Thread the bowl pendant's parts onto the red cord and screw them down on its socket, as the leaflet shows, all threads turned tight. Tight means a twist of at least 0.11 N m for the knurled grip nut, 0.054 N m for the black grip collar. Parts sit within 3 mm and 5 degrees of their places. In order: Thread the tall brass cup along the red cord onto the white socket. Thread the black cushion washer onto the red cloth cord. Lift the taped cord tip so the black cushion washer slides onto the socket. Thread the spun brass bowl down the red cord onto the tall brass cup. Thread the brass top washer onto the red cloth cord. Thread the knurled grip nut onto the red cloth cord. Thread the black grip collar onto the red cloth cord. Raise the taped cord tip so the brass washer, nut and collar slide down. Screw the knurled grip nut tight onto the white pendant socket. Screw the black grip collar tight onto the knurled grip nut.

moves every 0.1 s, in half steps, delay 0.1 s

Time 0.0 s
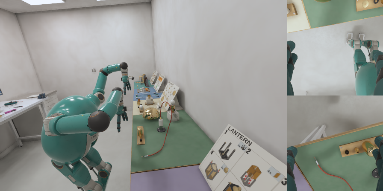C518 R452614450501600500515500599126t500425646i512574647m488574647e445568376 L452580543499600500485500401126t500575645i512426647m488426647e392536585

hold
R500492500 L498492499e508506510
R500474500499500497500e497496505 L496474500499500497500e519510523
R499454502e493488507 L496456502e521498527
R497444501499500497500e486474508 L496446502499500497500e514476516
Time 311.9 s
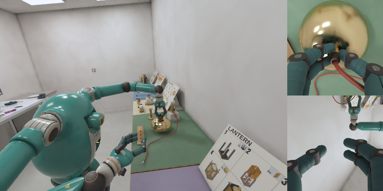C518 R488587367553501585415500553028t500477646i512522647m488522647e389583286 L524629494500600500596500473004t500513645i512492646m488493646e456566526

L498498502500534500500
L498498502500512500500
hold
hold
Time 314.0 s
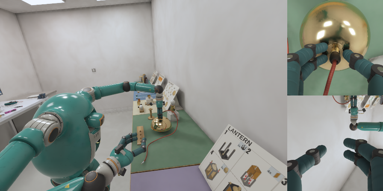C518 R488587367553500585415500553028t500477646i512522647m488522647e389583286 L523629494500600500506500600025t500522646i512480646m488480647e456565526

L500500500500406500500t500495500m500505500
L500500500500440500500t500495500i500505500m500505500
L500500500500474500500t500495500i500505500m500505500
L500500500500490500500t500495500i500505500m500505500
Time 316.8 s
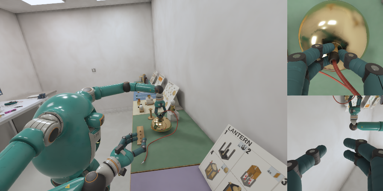C518 R488587367553500585415500553028t500477646i512522647m488522647e389583286 L524629494500600500599500517004t500512645i512491646m488491646e456566526

hold
L496498500500516500500
L496498500500532500500
L496498500500524500500
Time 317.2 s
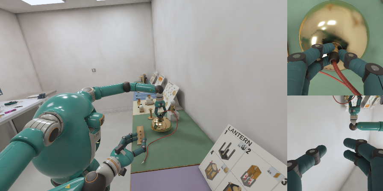C518 R488587367553500585415500553028t500477646i512522647m488522647e389583286 L524629494500600500599500511004t500512645i512491646m488492646e456566526

hold
hold
L496498502500526500500
L496498502500552500500
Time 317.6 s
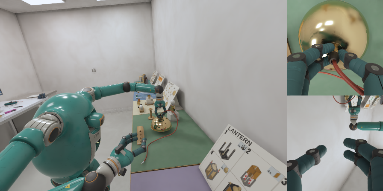C518 R488587367553500585415500553028t500477646i512522647m488522647e389583286 L524629494500600500600500501004t500512645i512491646m488492646e456566526

L496498502502560502500
L496498502502558502500
L496498502500538500500
hold
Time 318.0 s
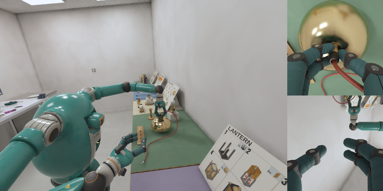C518 R488587367553500585415500553028t500477646i512522647m488522647e389583286 L524629494500600500592500461004t500512645i512490646m488492646e456566526

hold
hold
hold
hold
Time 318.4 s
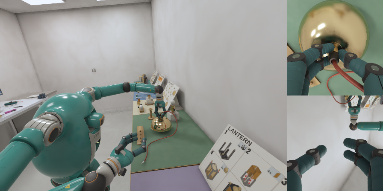C518 R488587367553500585415500553028t500477646i512522647m488522647e389583286 L524629494500600499589500455004t500512645i512490646m488492646e456566526

hold
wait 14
L496498504502502500500t500479489m500513493
Lt500489494i500506497m500505497
Lt500502499i500495500m500494500
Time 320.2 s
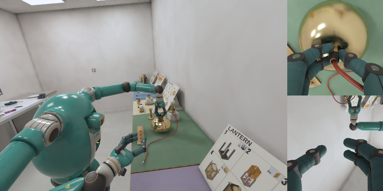C518 R488587367553500585415500553028t500477646i512522647m488522647e389583286 L524629494500600500589500454004t500512645i512490646m488492646e456566526

L496500504500490500500t500509500i500490501m500488501
L498500502500454500500t500509500i500489501m500487501
L498498500500420500500t500508500m500490501
L500498500500404500500t500505500i500496500m500496500
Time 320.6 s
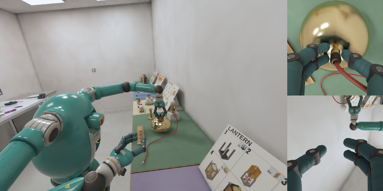C518 R488587367553500585415500553028t500477646i512522647m488522647e389583286 L523629494500600500597500476022t500520645i512482646m488481646e456566526

L500500500500402500500t500501500i500499500
L500500500500402500500t500499500m500501500
L500500500498402500500t500498500i500501500
L500500500498400500500
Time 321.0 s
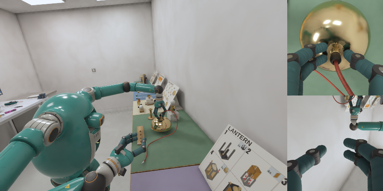C518 R488587367553500585415500553028t500477646i512522647m488522647e389583286 L523629494500600500588500547026t500523645i512479647m488479646e456566526

L500500502500400500500e500492498
L500500500500400500500
L500498500498402500500
L500502500498400500500
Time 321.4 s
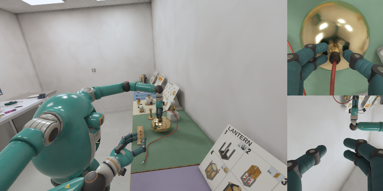C518 R488587367553500585415500553028t500477646i512522647m488522647e389583286 L523629494500600500532500595024t500521645i512480646m488480647e456565526

L502500500500400500500t500496500i500504500m500504500
L500500500500402500500i500505500m500505500
L500500500500408500500t500496500m500505500
L500500500500440500500t500496500i500505500m500505500
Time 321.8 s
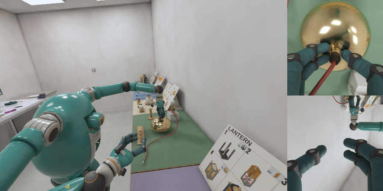C518 R488587367553500585415500553028t500477646i512522647m488522647e389583286 L523629494500600500460500592018t500518645i512483646m488483647e456565526

L500498500500474500500t500496500i500505500m500505500
L500498500500490500500t500496500i500505500m500501500
L500500500500500500500t500501500i500505500
L500500500500538500500i500505500m500498500
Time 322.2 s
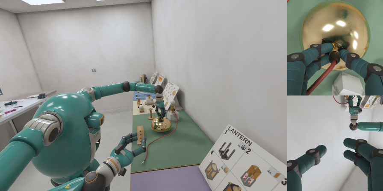C518 R488587367553500585415500553028t500477646i512522647m488522647e389583286 L523629494500600500442500581011t500515646i512488647m488487647e456565526

L500500500500580500500t500494498i500504498m500505498
L500500500500598500500t500489496i500506497m500509497
L500500500500600500500t500485494i500509495m500512496
L500500500500600500500t500485493i500510495m500511496
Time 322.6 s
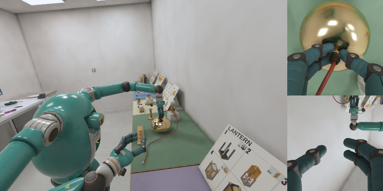C518 R488587367553500585415500553028t500477646i512522647m488522647e389583286 L523629494500600500496500600007t500514645i512491646m488489646e456566526

L500500498500602500500t500488495i500508497m500508497
L500500498500602500500t500488495i500507497
L498500498502602500500t500486494i500509496m500508497
L498500500502602500500t500484493i500512494
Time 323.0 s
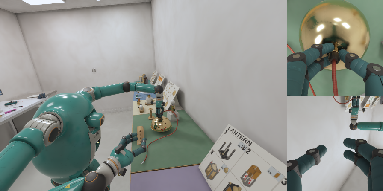C518 R488587367553500585415500553028t500477646i512522647m488522647e389583286 L524629494500600499565500576005t500513645i512490646m488493645e456566526

L496500500502602502500t500482492i500516493
L496500502502600502500t500483492i500518492m500503499
L496500502502596502500m500501500
L494500504500560500500
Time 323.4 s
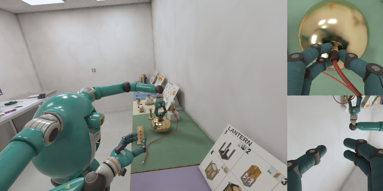C518 R488587367553500585415500553028t500477646i512522647m488522647e389583286 L524629493500600500600500510002t500512644i512488646m488498643e456566525

L496500506i500519491m500497501
Lt500482492i500517494m500504498
hold
L496500506502502502500
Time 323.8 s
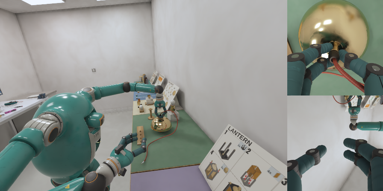C518 R488587367553500585415500553028t500477646i512522647m488522647e389583286 L524629493500600500600500492001t500512645i512488647m488499642e456566526

L496500506502516502500
L496500506500530500500
L496502506500522500500
Lt500481491i500518492
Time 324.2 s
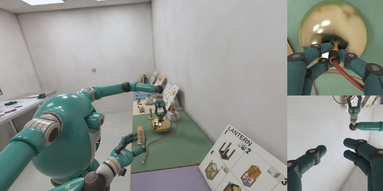C518 R488587367553500585415500553028t500477646i512522647m488522647e389583286 L524629493500600499597500478000t500512645i512488647m488502641e456566526

hold
hold
hold
hold
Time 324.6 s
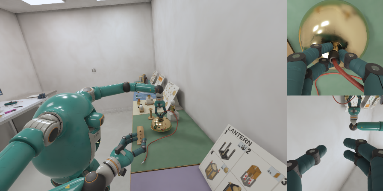C518 R488587367553500585415500553028t500477646i512522647m488522647e389583286 L524629493500600500597500477000t500512645i512488647m488502641e456566526

hold
hold
hold
hold
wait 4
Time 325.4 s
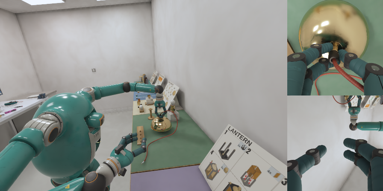C518 R488587367553500585415500553028t500477646i512522647m488522647e389583286 L524629493500600500597500477000t500512645i512488647m488502641e456566526

hold
Lt500482491
Lt500489495i500510495m500495502
Lt500501498i500499498m500484504
Lt500509500i500492499
Lt500510500i500491499m500481505
Lt500510501i500492500m500475506
Lt500505501i500496500m500479504
